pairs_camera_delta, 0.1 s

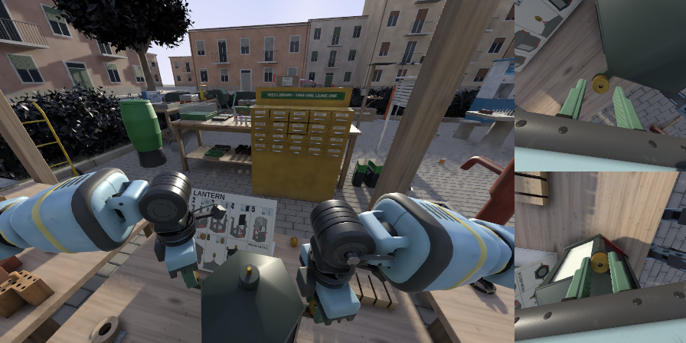R 117 271 345, 0 88 47, 15 46 -87, 25. L -152 227 390, 0 89 47, 39 43 -82, 40. Base. Camera 1359, 0 -88 -47

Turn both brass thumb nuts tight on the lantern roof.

R: position x=+0 y=+0 z=+0 rotation rx=+0.0 ry=+0.3 rz=+0.1 grip=-10 | L: position x=-28 y=-18 z=-19 rotation rx=+0.0 ry=-8.4 rz=-4.4 grip=+10 | base forward=+0 left=+0 turn_left=+0.0
